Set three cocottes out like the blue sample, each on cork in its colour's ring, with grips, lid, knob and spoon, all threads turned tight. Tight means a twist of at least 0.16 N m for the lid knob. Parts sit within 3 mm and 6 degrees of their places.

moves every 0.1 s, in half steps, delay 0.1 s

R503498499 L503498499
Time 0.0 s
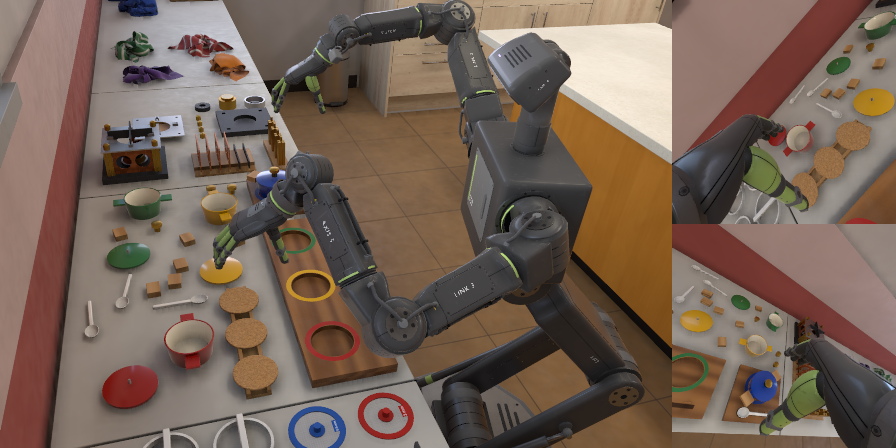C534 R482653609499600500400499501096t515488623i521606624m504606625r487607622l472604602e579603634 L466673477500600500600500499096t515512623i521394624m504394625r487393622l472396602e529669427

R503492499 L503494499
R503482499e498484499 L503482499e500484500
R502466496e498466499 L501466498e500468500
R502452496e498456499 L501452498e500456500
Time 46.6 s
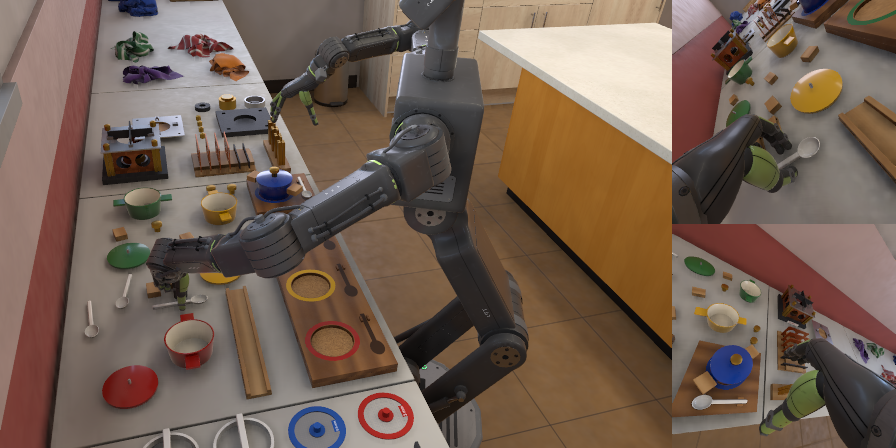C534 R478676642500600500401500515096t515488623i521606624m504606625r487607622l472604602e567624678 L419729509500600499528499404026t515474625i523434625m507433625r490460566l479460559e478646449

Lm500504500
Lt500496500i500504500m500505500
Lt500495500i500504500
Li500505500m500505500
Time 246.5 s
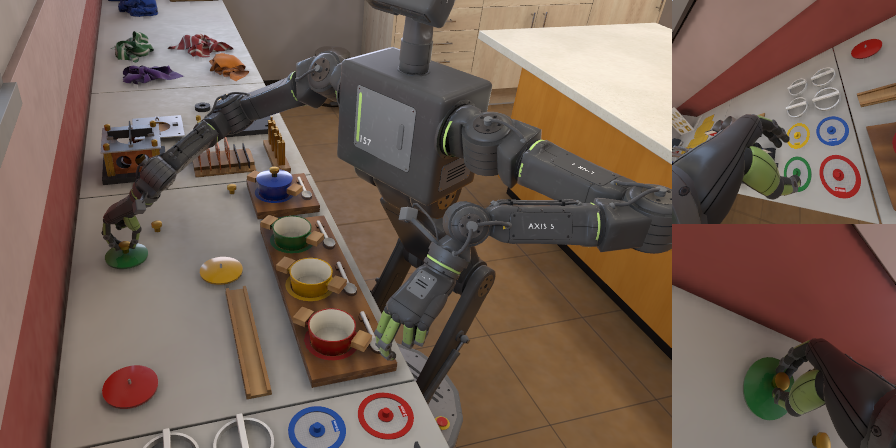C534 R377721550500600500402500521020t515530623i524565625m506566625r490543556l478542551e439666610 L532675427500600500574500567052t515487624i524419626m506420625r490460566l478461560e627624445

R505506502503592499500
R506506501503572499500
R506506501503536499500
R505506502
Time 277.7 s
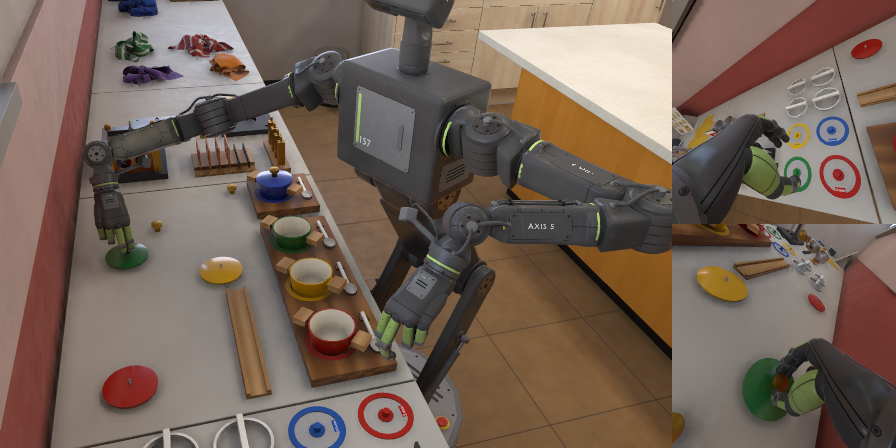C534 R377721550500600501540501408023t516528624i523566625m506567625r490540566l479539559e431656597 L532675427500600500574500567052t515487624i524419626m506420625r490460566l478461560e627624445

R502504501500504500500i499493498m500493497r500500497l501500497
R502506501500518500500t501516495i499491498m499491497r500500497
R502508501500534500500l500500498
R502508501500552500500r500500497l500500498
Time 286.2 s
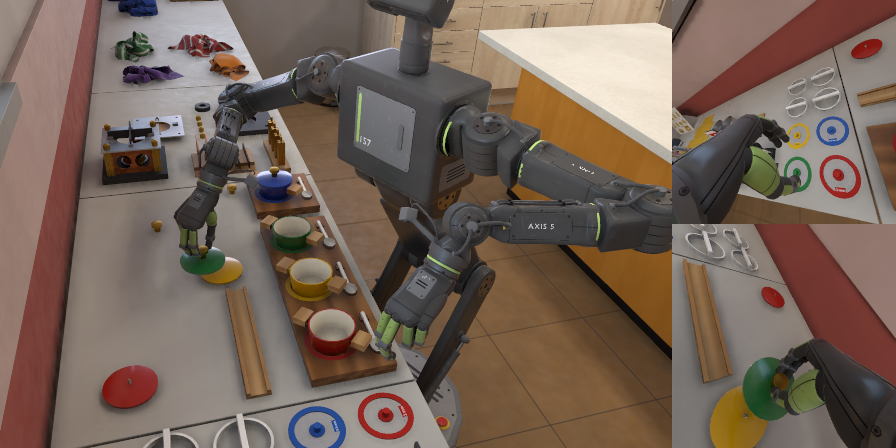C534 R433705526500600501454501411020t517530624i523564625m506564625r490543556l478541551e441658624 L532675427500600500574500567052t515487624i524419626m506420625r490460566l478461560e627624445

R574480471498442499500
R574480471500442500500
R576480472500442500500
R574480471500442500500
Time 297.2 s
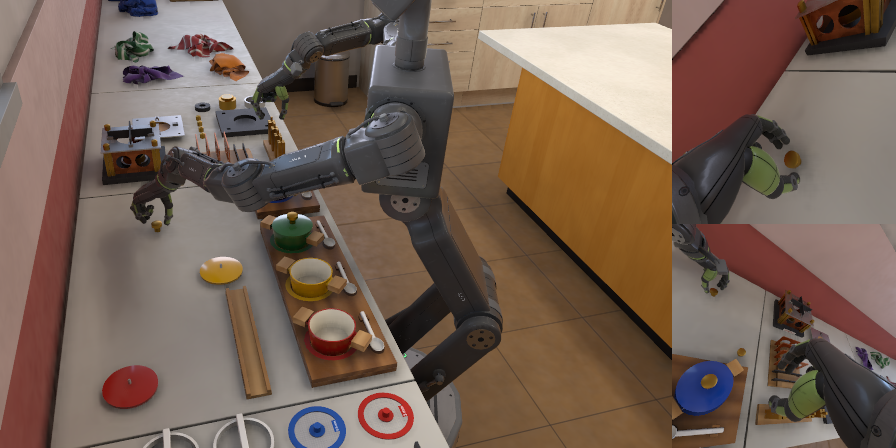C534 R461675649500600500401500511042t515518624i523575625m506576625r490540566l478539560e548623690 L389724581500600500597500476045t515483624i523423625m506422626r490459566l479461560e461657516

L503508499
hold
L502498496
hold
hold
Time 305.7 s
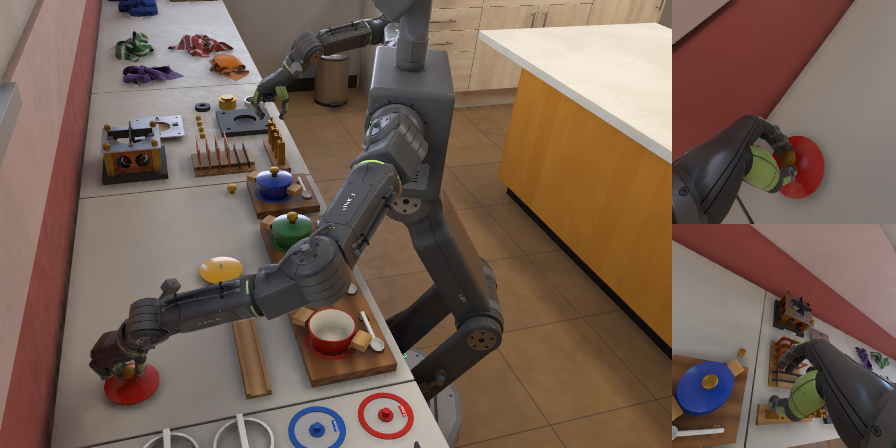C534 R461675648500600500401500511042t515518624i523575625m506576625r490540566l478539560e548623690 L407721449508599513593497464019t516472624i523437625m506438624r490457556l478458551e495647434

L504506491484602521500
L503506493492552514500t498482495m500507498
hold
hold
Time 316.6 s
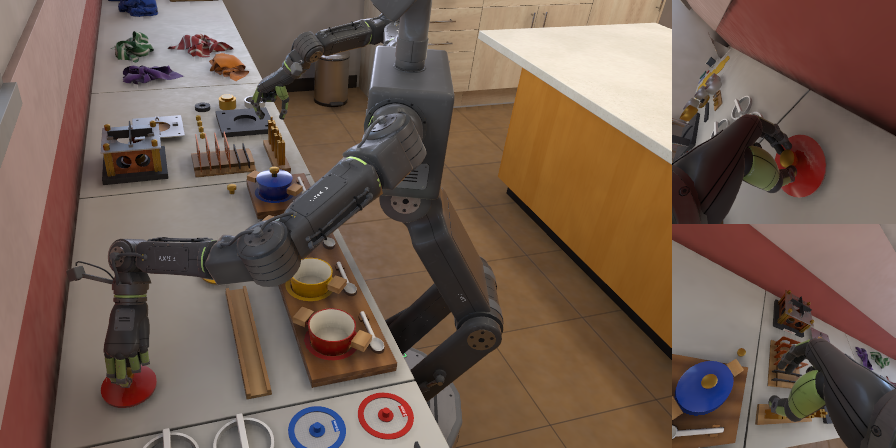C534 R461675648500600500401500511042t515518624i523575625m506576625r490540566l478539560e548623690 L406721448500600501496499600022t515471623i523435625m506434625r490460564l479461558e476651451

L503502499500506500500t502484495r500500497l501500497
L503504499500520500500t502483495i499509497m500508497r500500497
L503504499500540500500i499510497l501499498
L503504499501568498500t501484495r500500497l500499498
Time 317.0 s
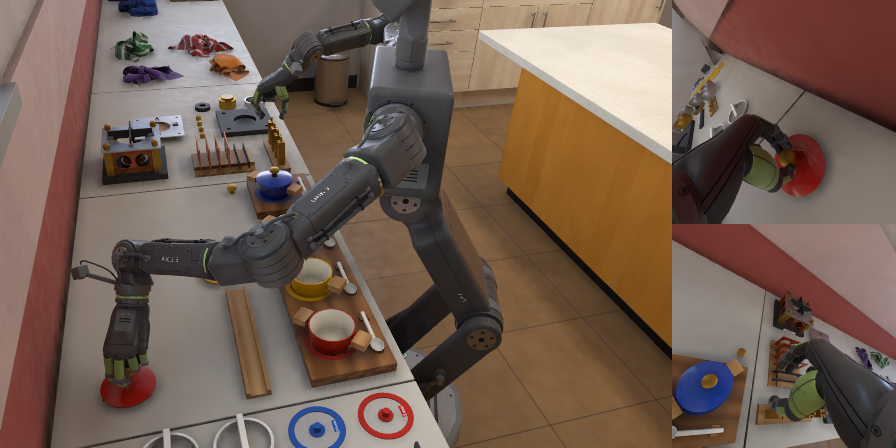C534 R461675649500600500401500511042t515518624i523575625m506576625r490540566l478539560e548623690 L406721448500600500512500599020t516470623i524435625m506435624r490460561l479460555e479650448

L503506499501588498500l500500498
L503504499502596501500t501483495r500499497l500500498
L503504499502598501500
L503506499501598498500
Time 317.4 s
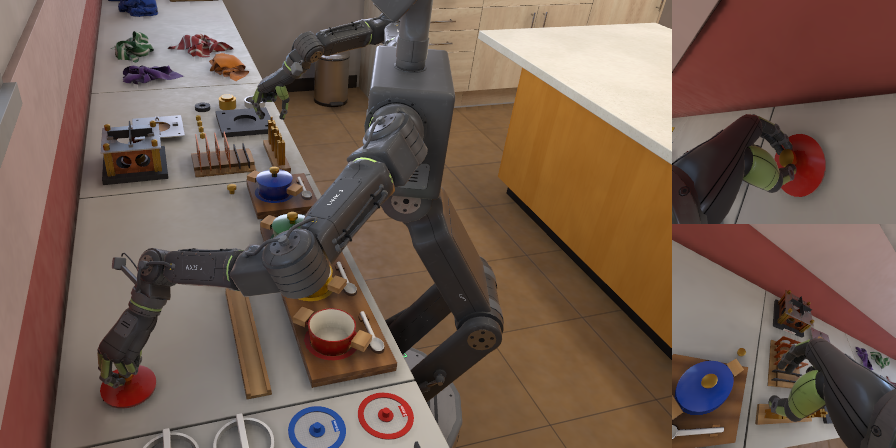C534 R461675648500600500401500511042t515518624i523575625m506576625r490540566l478539560e548623690 L406721447500600501571499570020t515470623i524436625m507435624r490459558l479460553e491645437

L504506500501598498500r500499499l500499499
L504506500503596499500
L503506503511586500500
L500504500520562500500r499499499l500499499
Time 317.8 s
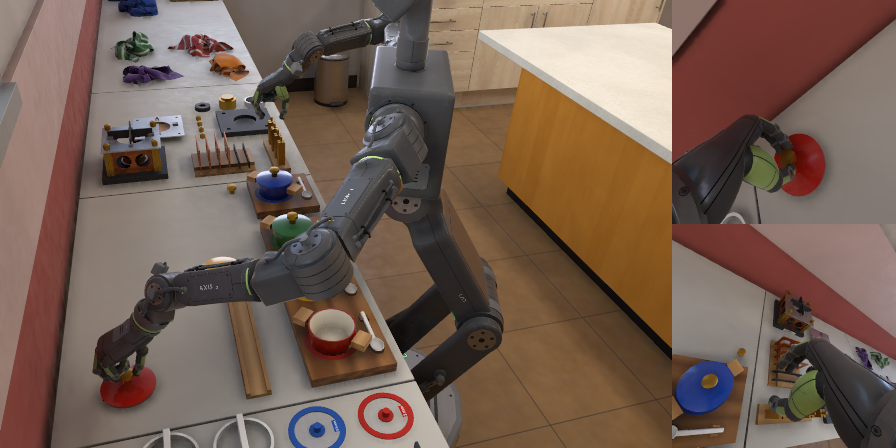C534 R461675648500600500401500511042t515518624i523575625m506576625r490540566l478539560e548623690 L407721447502600503600498508020t515470623i524436625m507435624r490458557l478459552e497641432

L500502504531544494500
L503500517533554490500
L508502517518586495500
L509504509499618506500
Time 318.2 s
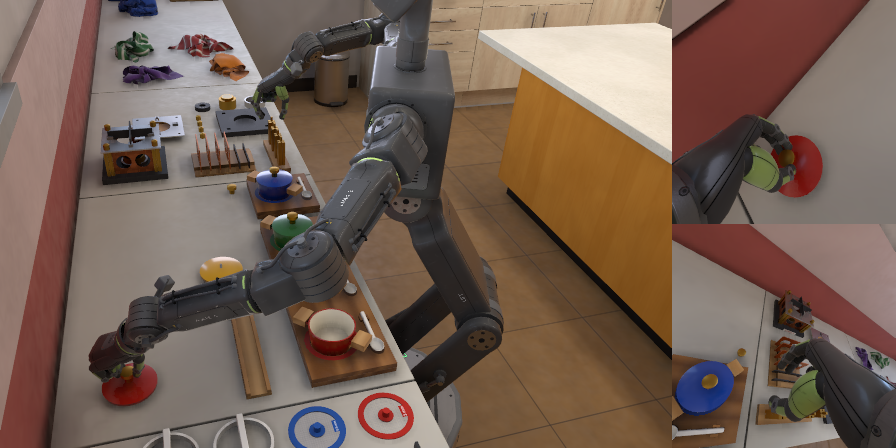C534 R461675648500600500401500511042t515518624i523575625m506576625r490540566l478539560e548623690 L407721449512598516593495464020t515471624i524436625m506435623r490458556l478458551e493646435

L506508496482634525500
L504510491480604530500
L504508491489548519500
hold
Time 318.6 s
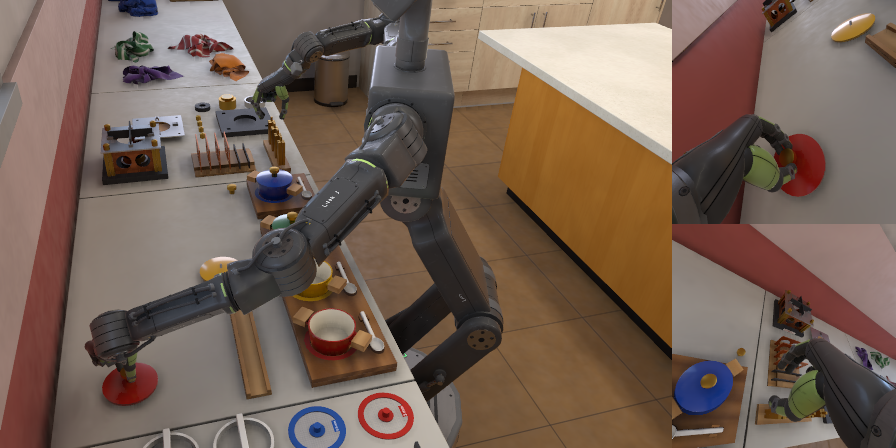C534 R461675649500600500401500511042t515518624i523575625m506576625r490540566l478539560e548623690 L407721448501600500550500413020t516470624i524435625m507435624r490458556l478458551e483651444

L503510493
L502510495498500499500
hold
hold
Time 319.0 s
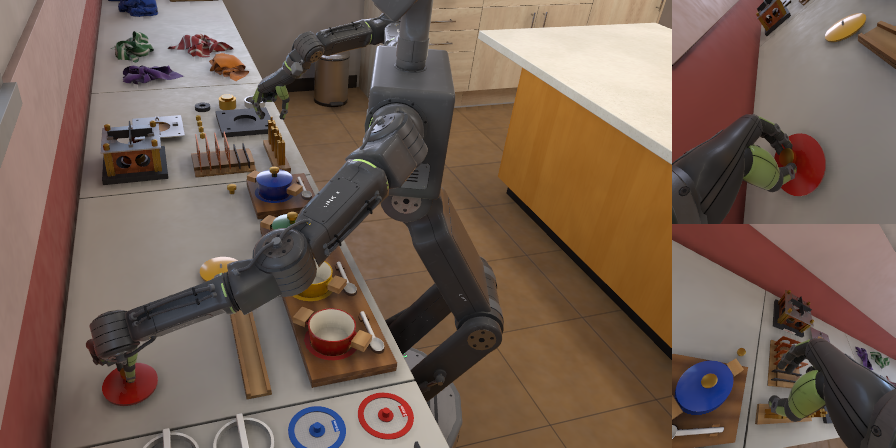C534 R461675649500600500401500511042t515518624i523575625m506576625r490540566l478539560e548623690 L407721448500600500550500413019t516470623i524435625m507435624r490458556l478458551e483651444

L502502496500500500500t500490497i499506498m500504499
L503502493t500498500i500501500m500501500
Lt500502500i500498500m500499500
L504504495497494501500t500504500i500497500m500497500
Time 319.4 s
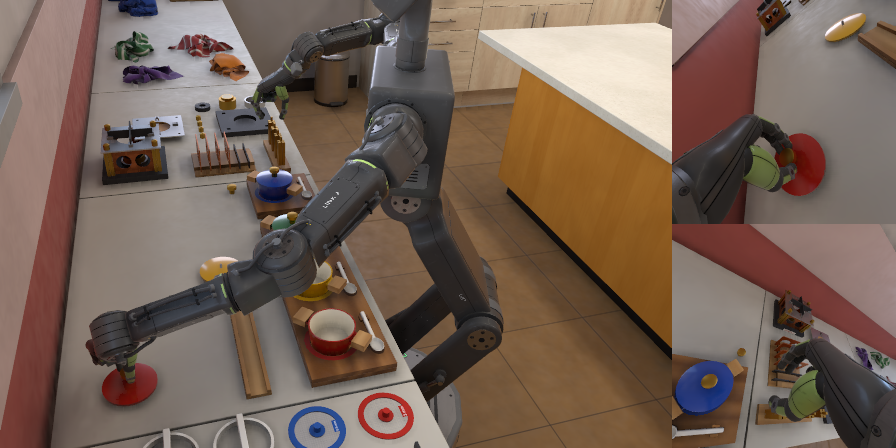C534 R461675648500600500401500511042t515518624i523575625m506576625r490540566l478539560e548623690 L407721448500600500550500413021t517470624i524434625m507434625r490458556l478458551e484650444

L503502497497464501500t500504500i500497500m500497500
L503498497498432499500
L503494499500426500500e555468454
L504496502501434503500
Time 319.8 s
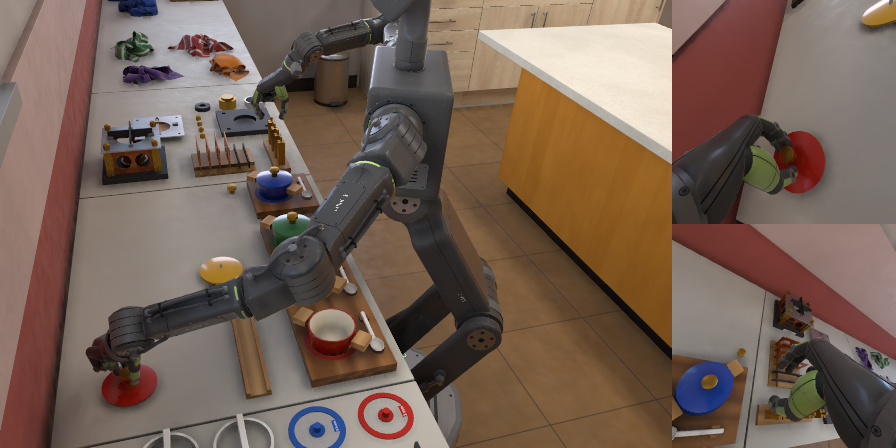C534 R461675648500600500401500511042t515518624i523575625m506576625r490540566l478539560e548623690 L407722447501600499579498439029t516474624i525430625m507430625r490458556l478458551e494647435

L502496501499440502500i499500500
L499498502500444500500
L499496502502446501500m500501500
L502496501502450501500t500501500r500500501l500500501
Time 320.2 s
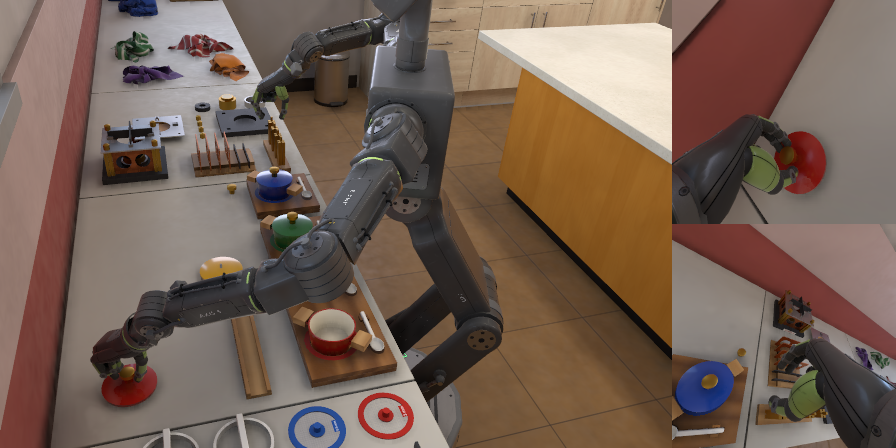C534 R461675648500600500401500511042t515518624i523575625m506576625r490540566l478539560e548623690 L407722447501600499596499472030t516474624i524429625m507430625r490458556l478458551e497642432

L504496502500450500500t499502500m500499500r500500503l500502504
L502498501500446500500r500501503l500501503e506514501
L500496500499436502500t499502501i500499500r500502507l501502505e506538507
L501498498499428502500m500499501r500501505l500500503
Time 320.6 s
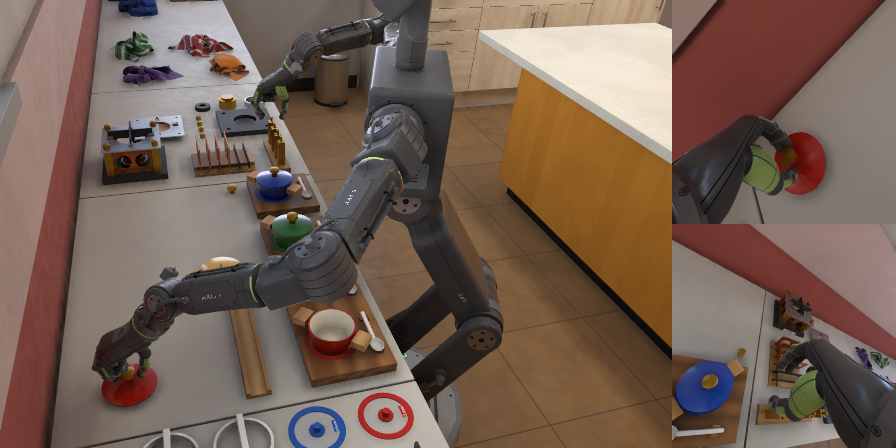C534 R461675648500600500401500511042t515518624i523575625m506576625r490540566l478539560e548623690 L407722447501600500599499511031t516476624i524430625m507430625r490459559l478459554e499642431

L499496497499416502500l500500502
L498496499499408502500r500500502l501500502
L500496500498402499500r500500502
L500496500498402499500
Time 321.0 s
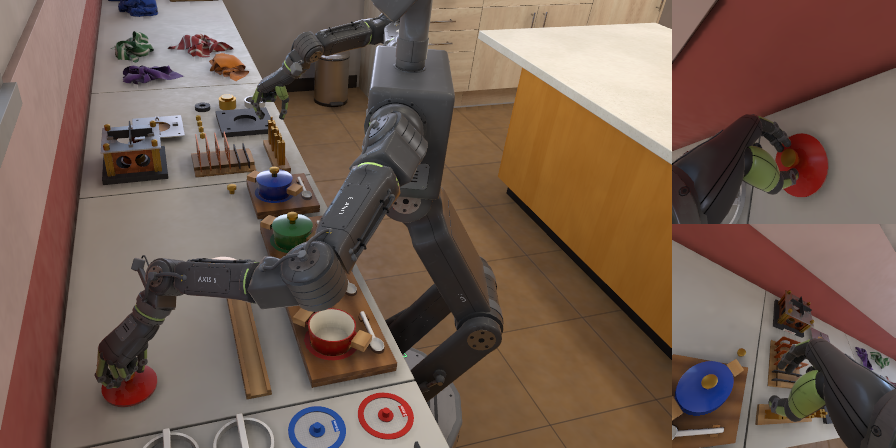C534 R461675648500600500401500511042t515518624i523575625m506576625r490540566l478539560e548623690 L407721447500600501573499569034t515477625i524429625m507429626r490459564l478460558e496650435

L502496501500402500500r500500501l500500501
L504498502500402500500l500501501e437524564
L502498501498424499500
L502496501498456499500
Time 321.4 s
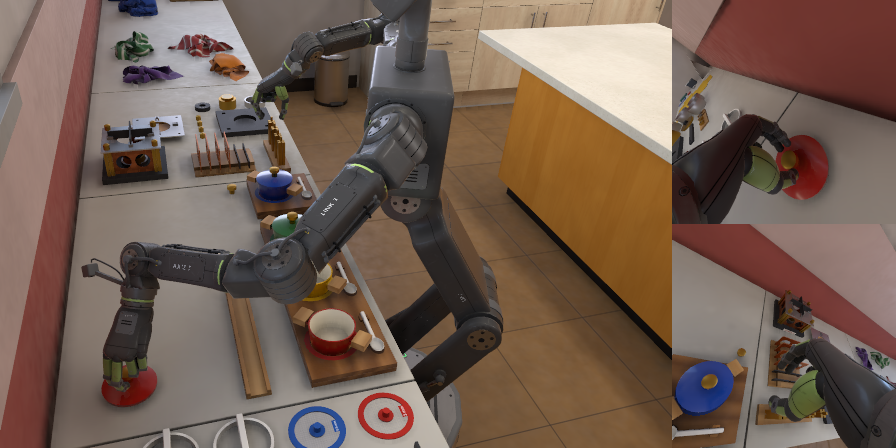C534 R461675648500600500401500511042t515518624i523575625m506576625r490540566l478539560e548623690 L407721447500600501505499600034t515477625i524429625m507429626r490460566l478461559e481658450

L503498499500480500500
L503498499
hold
L502498501501500498500
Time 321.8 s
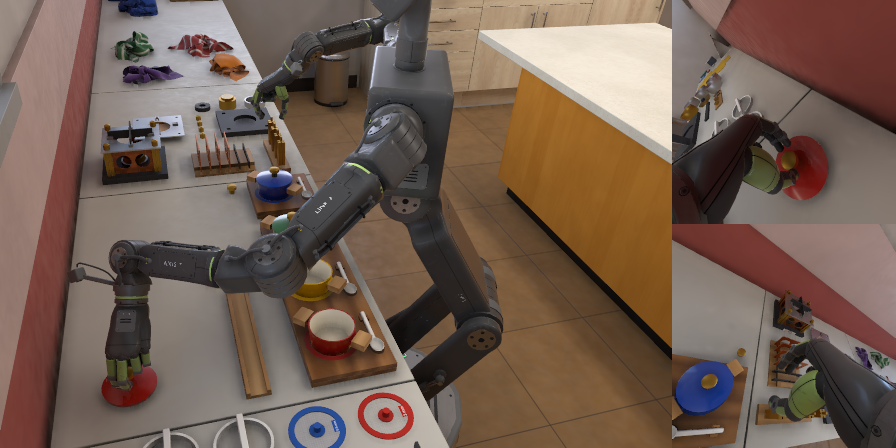C534 R461675648500600500401500511042t515518624i523575625m506576625r490540566l478539560e548623690 L407721447500600501496499600034t515478625i524429625m507429626r490460566l478461559e480658452

hold
L500498500500500500500t500496500i500502500m500503500
L499498502t500494500i500512500m500511500
L498496505t500497500i500511500m500506500
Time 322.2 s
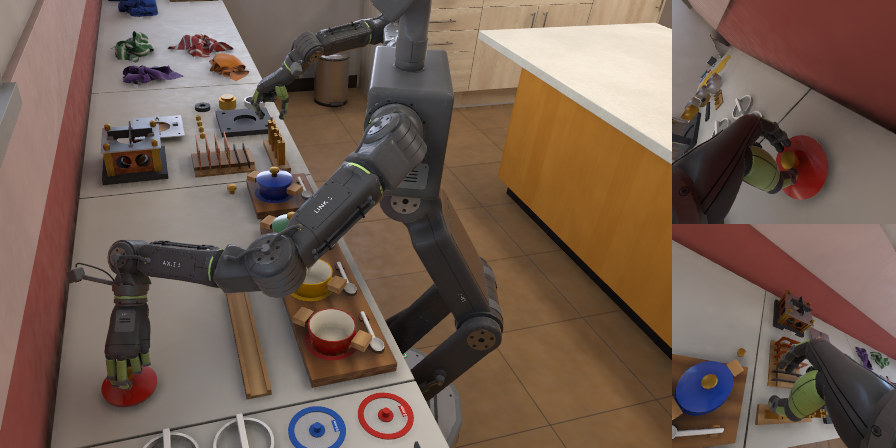C534 R461675648500600500401500511042t515518624i523575625m506576625r490540566l478539560e548623690 L407721447500600501495499600027t515475625i524432626m507433626r490460566l478461559e479658452

L499494506t500500499i500506500m500506500
L500496504t500494498i499501499m499503498
L500500500t501485496i499504498m499506497r500500498l501499498
L501502498t502480495i499507497m499508496r500500497
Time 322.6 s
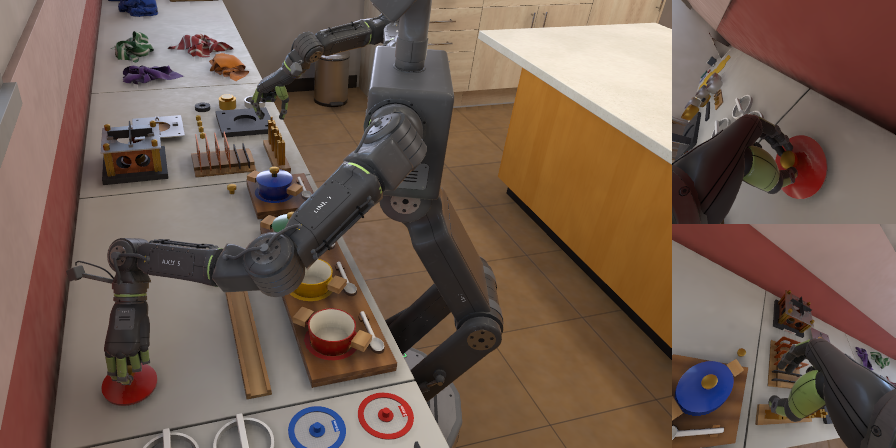C534 R461675648500600500401500511042t515518624i523575625m506576625r490540566l478539560e548623690 L406721448500600501495499600021t515473624i524437625m506437625r490460565l479461559e479658453

L503502499500512500500t502485496i499506498m500506497r500500497l501500497
L503504499500526500500r500500497l501500498
L503506499500550500500t501485496i499507498m500507497r500500497l501500498
L502506496500576500500t501483495i499508497m500508497r500500497l500500498
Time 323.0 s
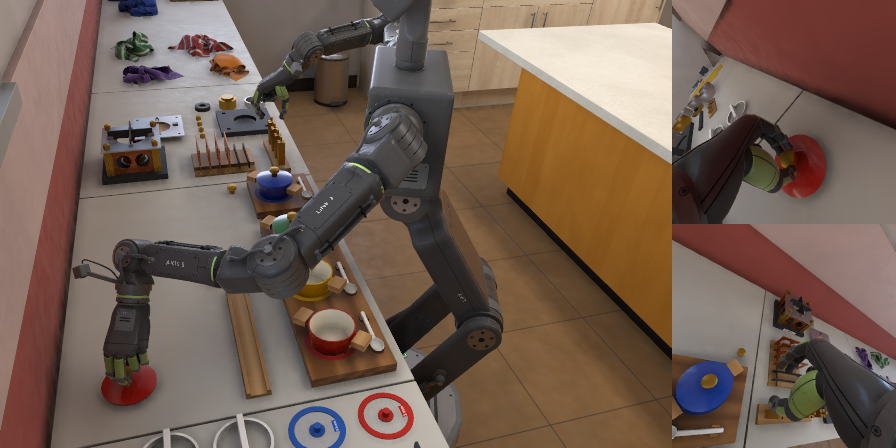C534 R461675649500600500401500511042t515518624i523575625m506576625r490540566l478539560e548623690 L406721448500600501516499599020t515472624i524437625m506437625r490460562l479460556e482658449

L503506497500588500500t501481494i498510497m500509497r500500497l500500498
L503504497501592498500t501480494l500500498
L503506497501594498500r500499497l500499498
L503506497501592498500l500499498
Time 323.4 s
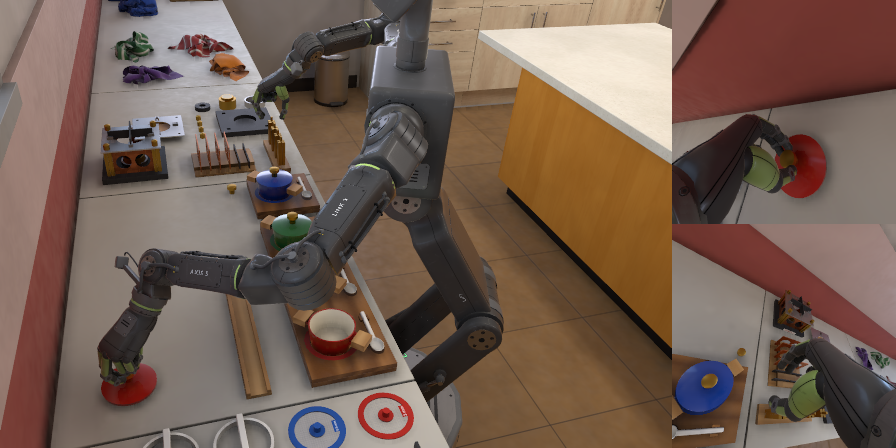C534 R461675649500600500401500511042t515518624i523575625m506576625r490540566l478539560e548623690 L406721448501600500574499567020t515472624i523438625m506438625r490460558l479460553e494652437

L505506498501592498500
L506506496503592499500
L508506497504588500500r500499499l500499499
L506506501515572500500
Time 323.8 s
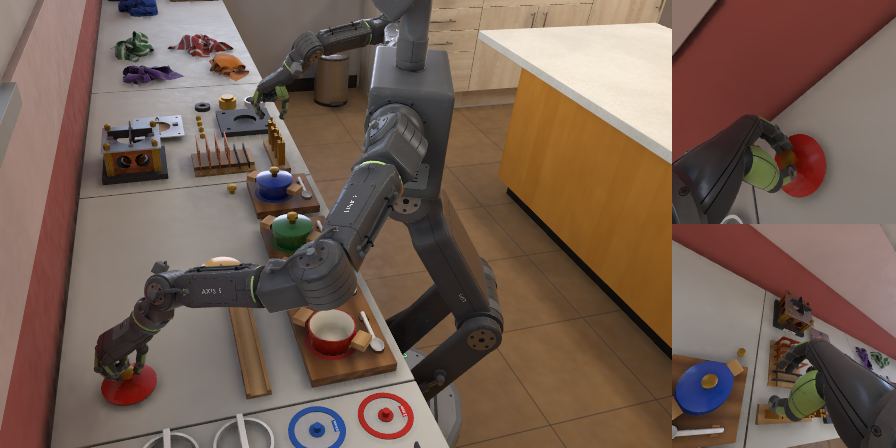C534 R461675648500600500401500511042t515518624i523575625m506576625r490540566l478539560e548623690 L406721448502600501600498506019t515472624i523437625m506437625r490459557l478459551e500646432

L503504503523560497500
L505504504518568495500t500481494r499498499
L505506502503592499500
L505508498490616509500
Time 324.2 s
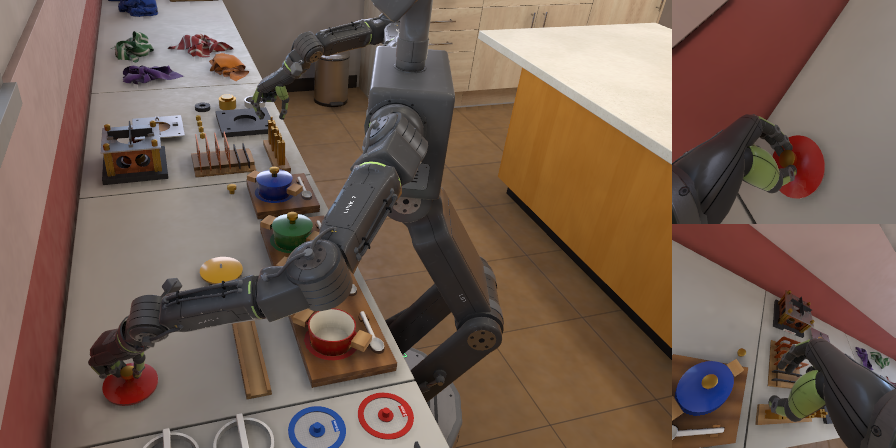C534 R461675648500600500401500511042t515518624i523575625m506576625r490540566l478539560e548623690 L407721449506599508589498454019t515472624i523437625m506437625r490457556l478458551e495650436

L505508493486620516500
L504508495493576512500
L503508497498528504500
hold
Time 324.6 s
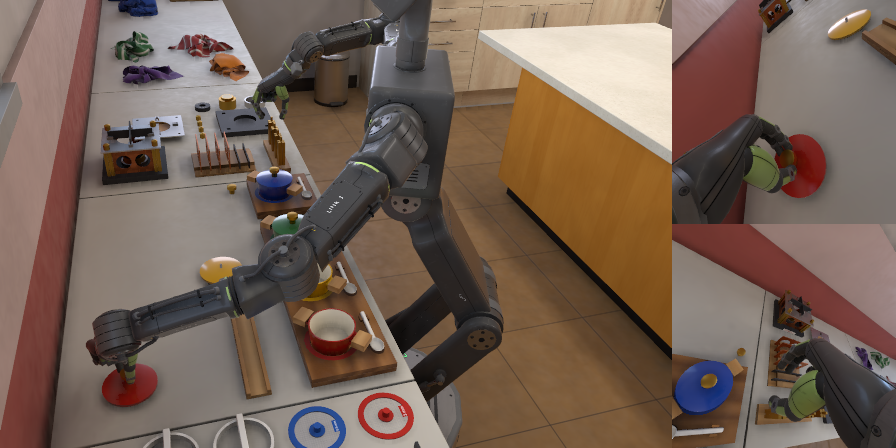C534 R461675649500600500401500511042t515518624i523575625m506576625r490540566l478539560e548623690 L407721448500600500550500413019t515472624i523437625m506437625r489457556l478458551e485653444

hold
L502500496t499486496i499507498m500507498
L502502496t500495499i500503499m500502499
Lt500501500i500499500m500499500
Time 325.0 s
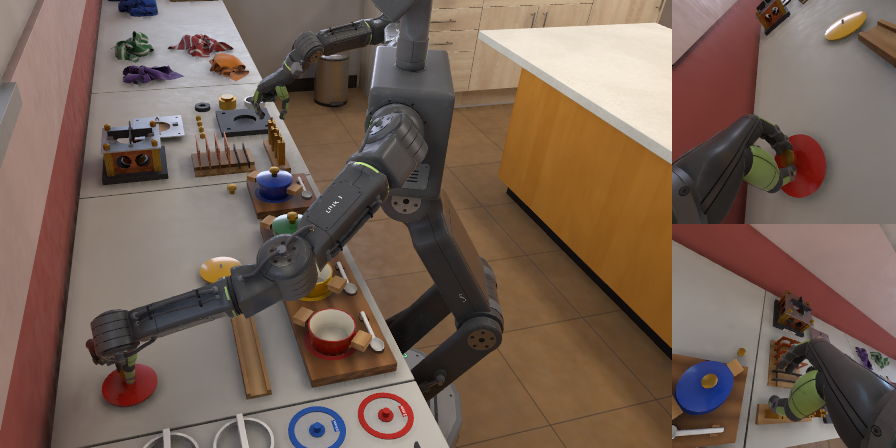C534 R461675648500600500401500511042t515518624i523575625m506576625r490540566l478539560e548623690 L407721448500600500550500413020t515472624i524437625m506437625r489457556l478458551e484653444

L503502499500496500500t500503500i500497500m500497500
L503502497498466499500t500505500i499495500m500495500
L503500499498432499500t500506500i500493500m500493500r500502504l500501504
L504496502502424501500t500503500r500501503l500501503
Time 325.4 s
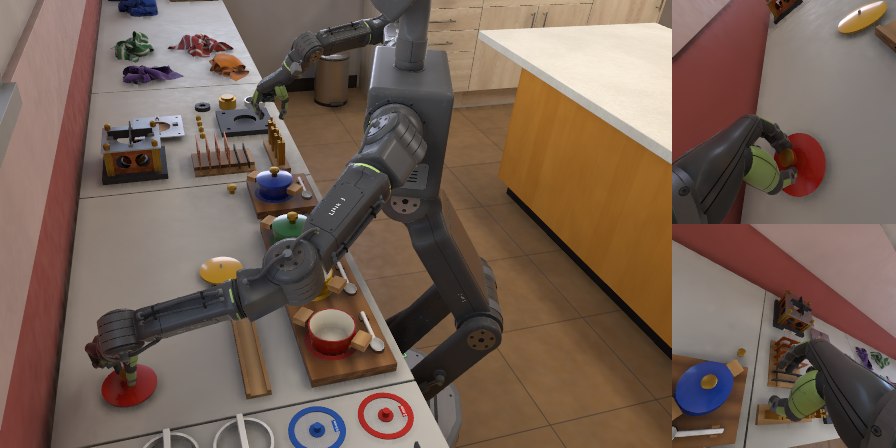C534 R460675648500600500401500511042t515518624i523575625m506576625r490540566l478539560e548623690 L407722447501600498564498423029t515476624i523432625m506433625r489457556l478458551e488653442

L504496502501432503500r500502506l501502506
L502496501499436502500r500501504l501501503
L501496503500440500500r500500504l500500503
L501496503502442501500i500501500r500500502l500500502
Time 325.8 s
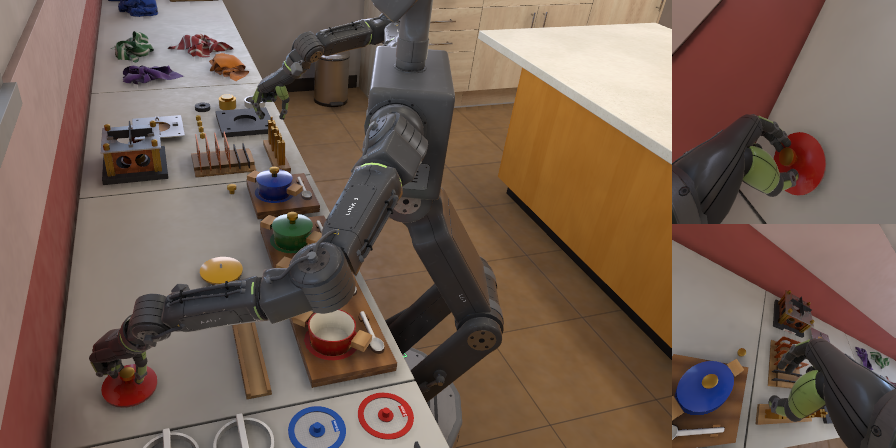C534 R461675648500600500401500511042t515518624i523575625m506576625r490540566l478539560e548623690 L407722447501600499595499470035t515478624i524428625m506428625r490459563l478460557e500648433

L501496503502444501500r500500502
L501498503500442500500r500500502l501500501e510516502
L500498500500432500500l501500501e510542511
L501496498499422502500r500501501
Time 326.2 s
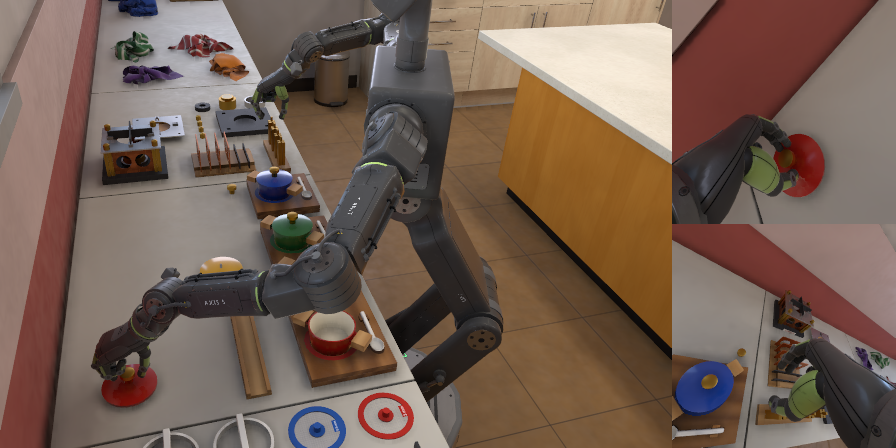C534 R461675648500600500401500511042t515518624i523575625m506576625r490540566l478539560e548623690 L407722448501600500600499507035t515478624i524429625m506428625r490459565l478460559e501648432

L502496496499414502500
L499494497497406501500r500501501
L500496500498402499500
L500496500500402500500
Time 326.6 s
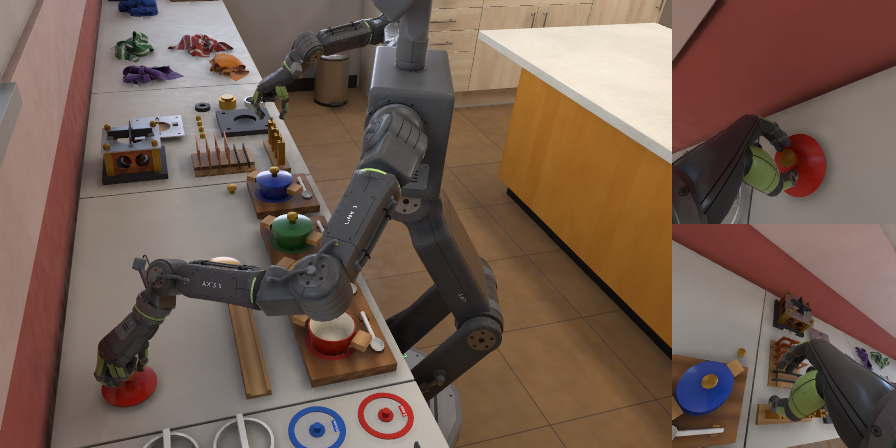C534 R461675648500600500401500511042t515518624i523575625m506576625r490540566l478539560e548623690 L407721448500600501574499567035t515478624i524429625m506428625r490460566l479461559e498657437

L501498498500402500500
L503498499498400499500
L504498502498420499500
L503496503499452497500
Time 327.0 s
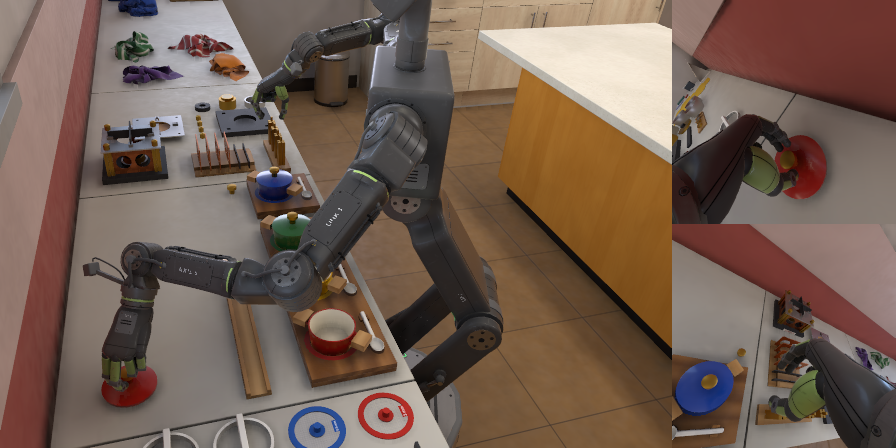C534 R460675648500600500401500511042t515518624i523575625m506576625r490540566l478539560e548623690 L407721447499600501506499600035t515478624i524429625m506428625r490460566l479461559e484666454

L502496501499476497500
L503498499
hold
hold
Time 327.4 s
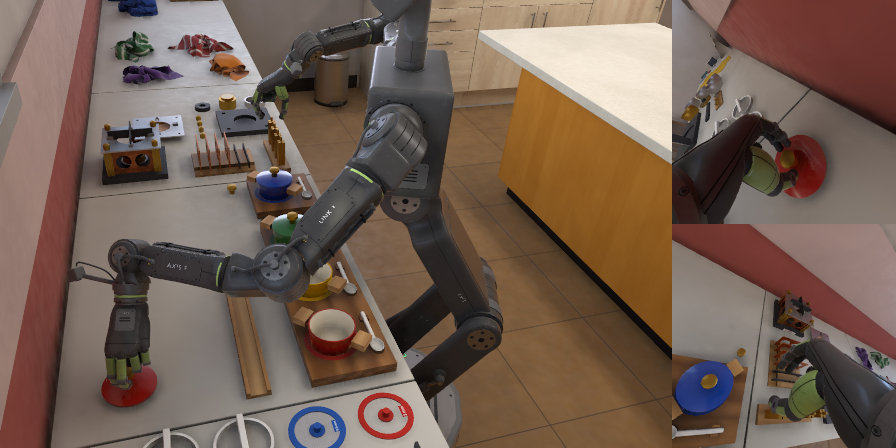C534 R461675648500600500401500511042t515518624i523575625m506576625r490540566l478539560e548623690 L407721447500600500496500600035t515478624i524429625m506428625r490460566l479461559e481667457

Li500501500m500501500
L500498500t500489500i500511500m500512500
L499496502
L499494502t500490500i500505500m500505500
L500496500t500497499i499502499m500502498
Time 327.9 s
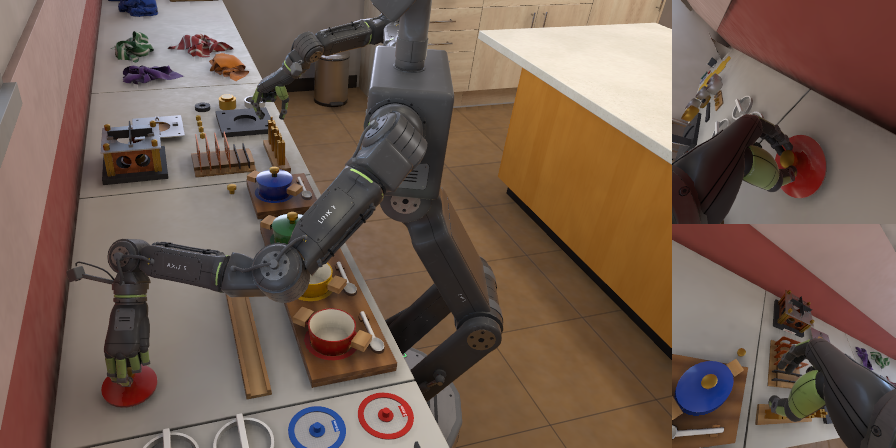C534 R461675648500600500401500511042t515518624i523575625m506576625r490540566l478539560e548623690 L407721448500600500496500600022t515473625i524437626m506436626r490460566l479461559e481666457

L500500500t501490497i499505498m500506497r500499498l500500498
L501502498t502483494i498509497m499510496r500500497
L503502499502510501500t502481494i499510497m499510496r500500497l501500497
L503504499502524501500t502480494i499510497m499511496r500500497
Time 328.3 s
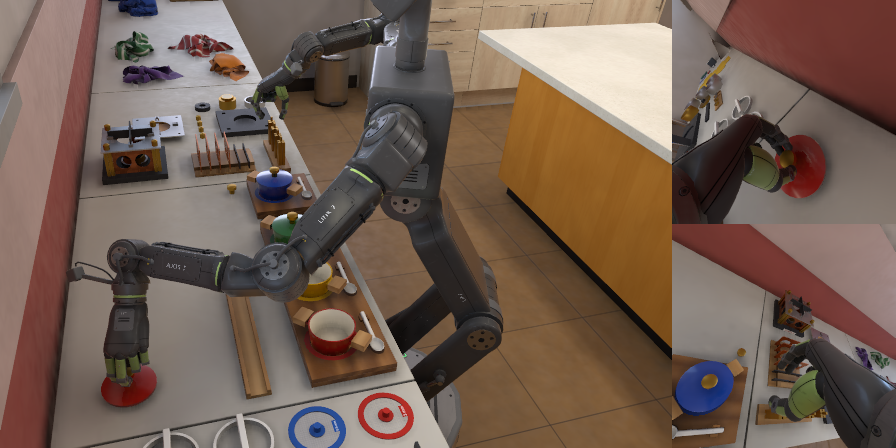C534 R461675648500600500401500511042t515518624i523575625m506576625r490540566l478539560e548623690 L406721448500600500497500600020t515472624i523437625m506436625r490460564l478461557e481666457

L503506499500548500500t502481494r500500497l501499498
L501506498500574500500r500500497l500500498
L503506499500588500500r500500497l500500498
L503506499501592498500
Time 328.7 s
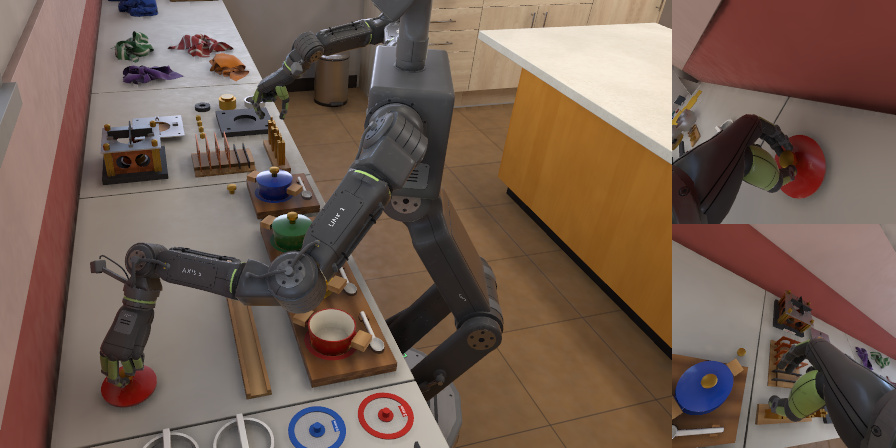C534 R461675649500600500401500511042t515518624i523575625m506576625r490540566l478539560e548623690 L406721448500600500546500589019t515472624i524438625m505437625r490460560l479460554e491664446

L503506499501594498500m500509497r500499497l500499498
L503506499503592499500
L504506500503592499500
L504508500501594498500t501480494r500499499l500499499
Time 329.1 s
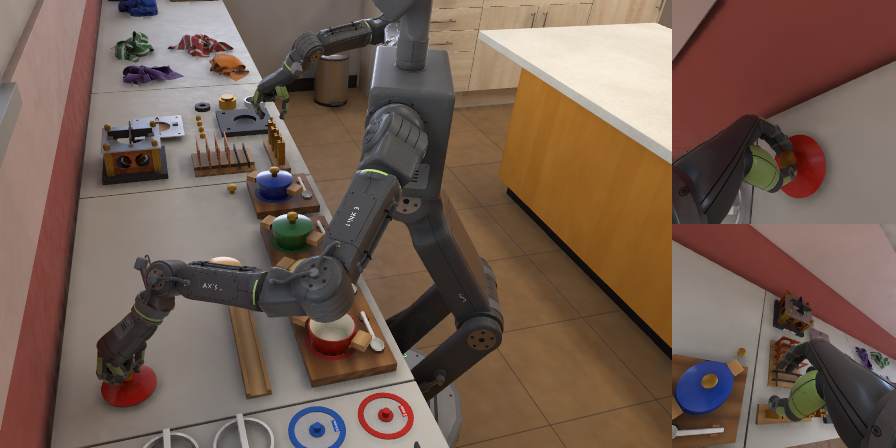C534 R461675648500600500401500511042t515518624i523575625m506576625r490540566l478539560e548623690 L406721448501600501592499540019t516472624i524438625m505437625r490459557l478459552e501656436

L504508500500592500500
L504506500506584501500
L504504500512576497500t500480494r500499499l500500499
L504506500509582495500
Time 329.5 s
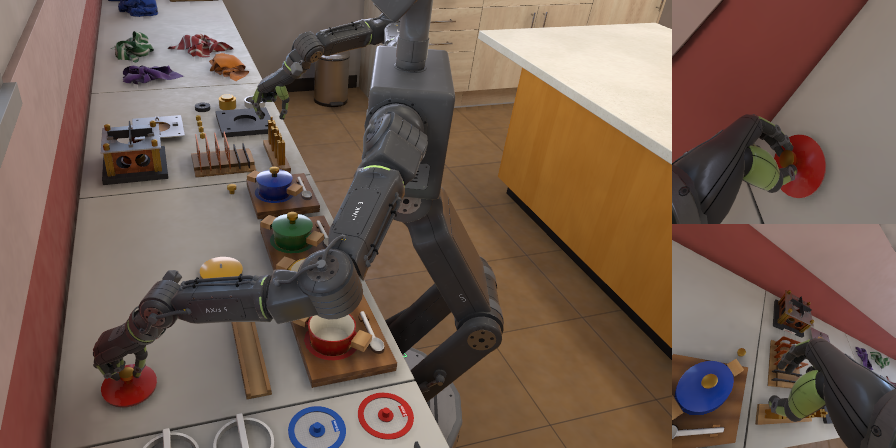C534 R461675648500600500401500511042t515518624i523575625m506576625r490540566l478539560e548623690 L407721448502600502599499485019t516472624i524438625m505437625r490458557l478458552e502652433

L505508498499600502500
L505508498493610506500
L503508497496602505500
L503506499501562503500
